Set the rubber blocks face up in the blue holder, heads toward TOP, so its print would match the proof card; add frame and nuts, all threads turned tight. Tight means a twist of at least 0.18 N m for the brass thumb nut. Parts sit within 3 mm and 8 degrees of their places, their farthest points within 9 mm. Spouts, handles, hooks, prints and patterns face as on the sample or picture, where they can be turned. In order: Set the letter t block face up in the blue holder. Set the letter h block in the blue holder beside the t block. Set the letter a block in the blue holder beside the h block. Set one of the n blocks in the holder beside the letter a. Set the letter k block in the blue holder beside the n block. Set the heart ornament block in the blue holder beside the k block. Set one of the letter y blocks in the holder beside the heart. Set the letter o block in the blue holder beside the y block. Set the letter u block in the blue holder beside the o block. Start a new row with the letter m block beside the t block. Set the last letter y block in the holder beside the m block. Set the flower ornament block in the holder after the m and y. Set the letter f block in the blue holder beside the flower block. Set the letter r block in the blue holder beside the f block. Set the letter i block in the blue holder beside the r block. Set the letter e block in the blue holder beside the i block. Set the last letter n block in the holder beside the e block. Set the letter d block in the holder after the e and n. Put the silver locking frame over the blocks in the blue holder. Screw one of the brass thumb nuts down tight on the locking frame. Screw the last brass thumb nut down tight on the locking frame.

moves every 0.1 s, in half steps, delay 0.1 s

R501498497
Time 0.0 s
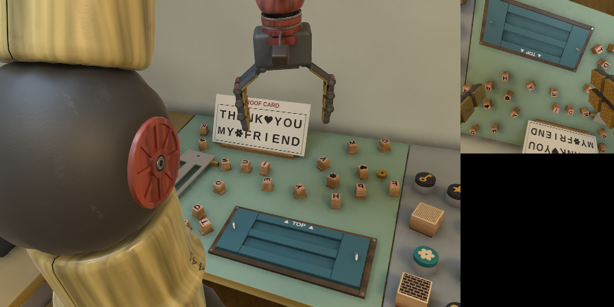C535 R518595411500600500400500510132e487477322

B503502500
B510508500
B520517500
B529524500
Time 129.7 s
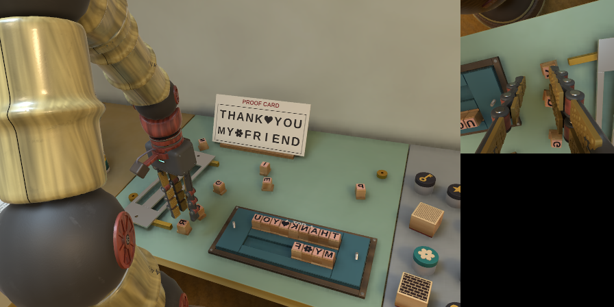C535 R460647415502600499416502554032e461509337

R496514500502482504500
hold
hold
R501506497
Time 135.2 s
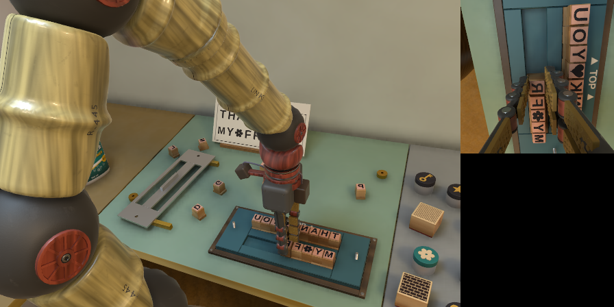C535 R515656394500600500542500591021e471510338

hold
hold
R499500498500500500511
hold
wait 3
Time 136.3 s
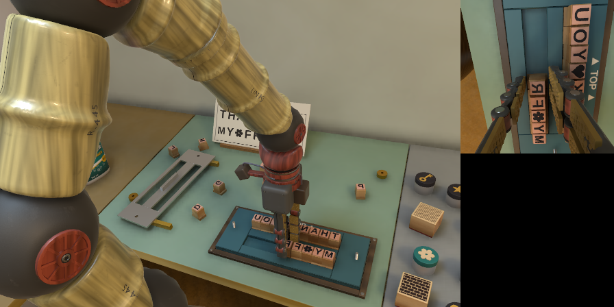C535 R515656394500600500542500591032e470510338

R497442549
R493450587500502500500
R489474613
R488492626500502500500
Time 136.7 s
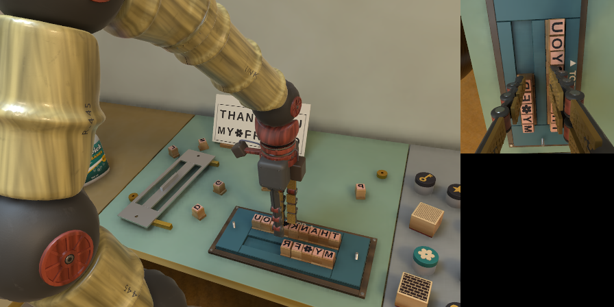C535 R514646403500600500542500591032e469509338

R487498629501502502500
R490498630503504501500
R489498628
R487498629
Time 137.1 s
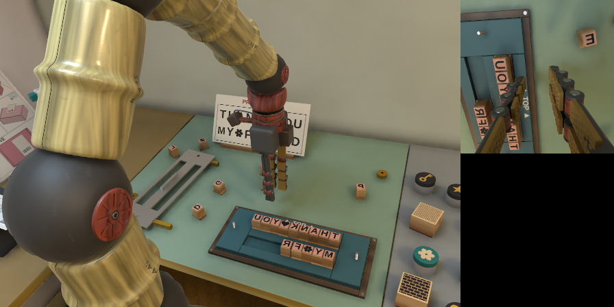C535 R511645429500600499544501590032e475512354

R488498631503502501500
R489502624503504501500
R490510610
R492520579
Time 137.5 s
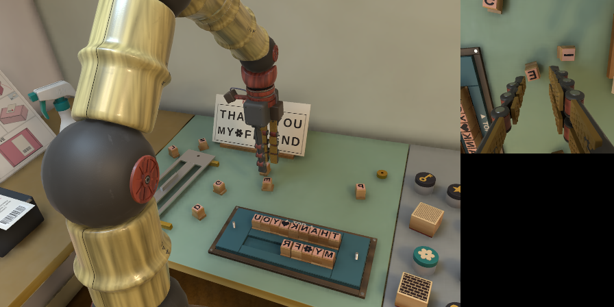C535 R509645455500600499545501589032e479519373

R495528545504502498500
R500524515
R500512500
R501500497
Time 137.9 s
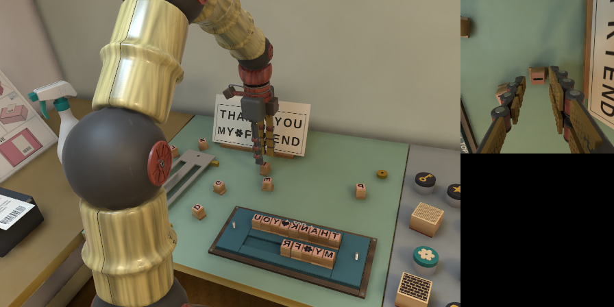C535 R508651466500600499547501588032e480524382

hold
hold
R500506500
R500514500
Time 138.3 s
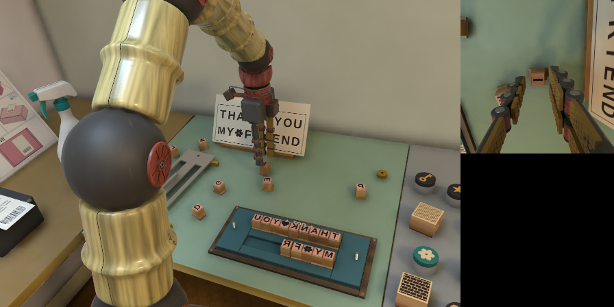C535 R508651466500600500547500588032e480524382

R500520500
R500520500
R501518497
R501516497
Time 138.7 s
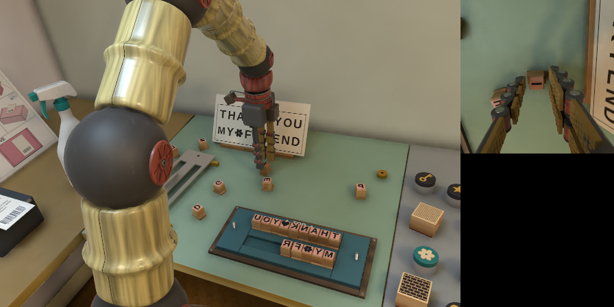C535 R508655467500600500547500588032e481526384

R501508497
R498502496
hold
hold
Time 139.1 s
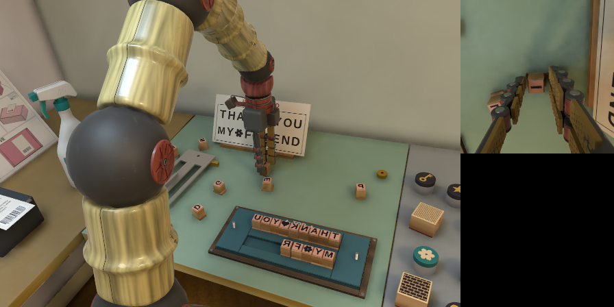C535 R508657467500600500547500588032e481527385

hold
hold
R500498500500500500487
hold
hold
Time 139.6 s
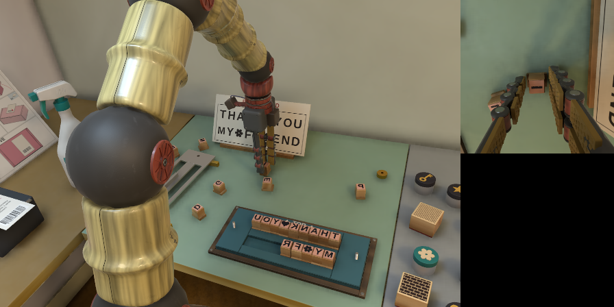C535 R508657467500600500547500588032e481527385

hold
hold
hold
R499494498500500500497
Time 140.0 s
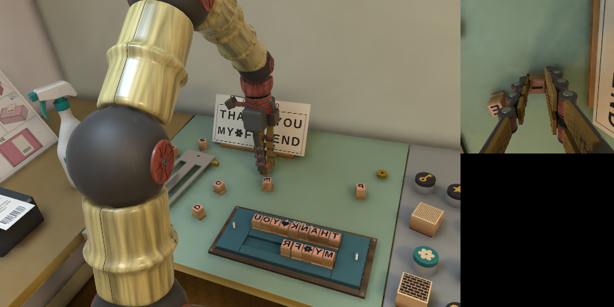C535 R508657467500600500547500588021e481527385

R499476498
R500456494
R501430476500498500500
R500420448
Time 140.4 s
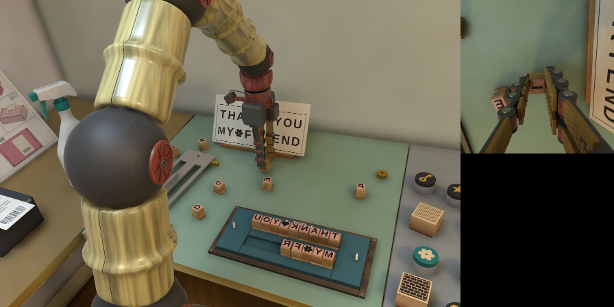C535 R508652466500600500547500588021e480525383

R501436410501498502500
R501468378500498500500
R502492360498496501500
R502496360
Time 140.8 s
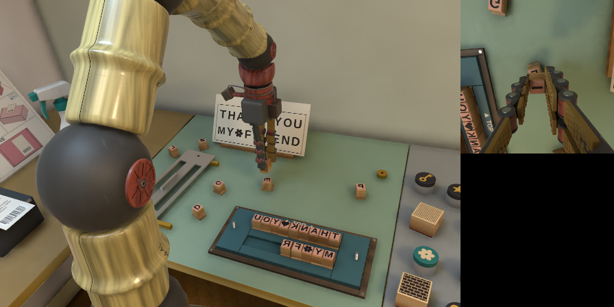C535 R508642447500600501545499589021e477516367

R502500360498498501500
R502498360498498501500
R501498358
R501502363497498499500
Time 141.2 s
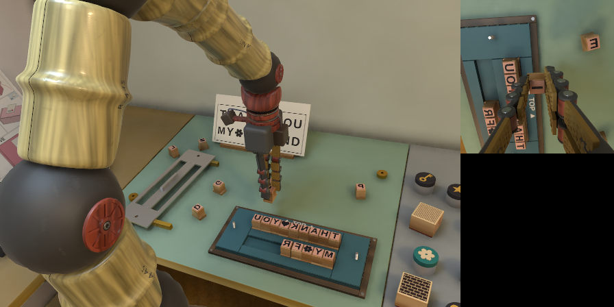C535 R509642420500600501543499590021e472510347

R502518380497496499500
R501534404
R501542445
R501540478
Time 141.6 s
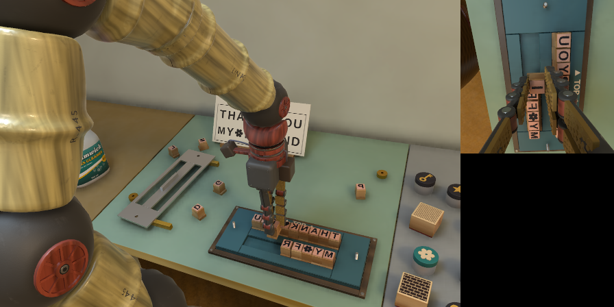C535 R509647398500600501542499591021e466509333

R501524497
hold
hold
hold
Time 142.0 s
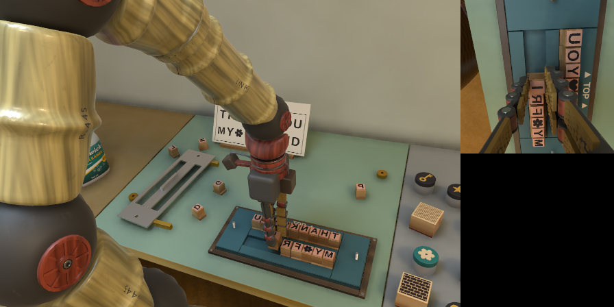C535 R509652397500600500542500591021e467509335

hold
R502502499
R504506498
R505508496
